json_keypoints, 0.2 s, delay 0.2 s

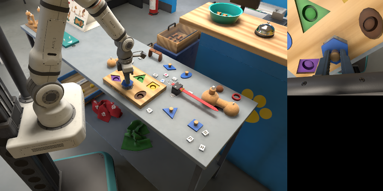R 405 166 73, 1 0 -100, 4 -100 0, 19. Base. Camera 297 -693 814, 16 69 -70, 98 -22 0
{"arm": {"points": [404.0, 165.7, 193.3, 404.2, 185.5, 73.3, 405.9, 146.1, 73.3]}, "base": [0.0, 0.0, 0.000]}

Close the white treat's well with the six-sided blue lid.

{"arm": {"points": [403.3, 164.2, 191.2, 403.6, 179.8, 71.2, 405.0, 148.3, 71.2]}, "base": [-0.3, 0.0, 0.000]}
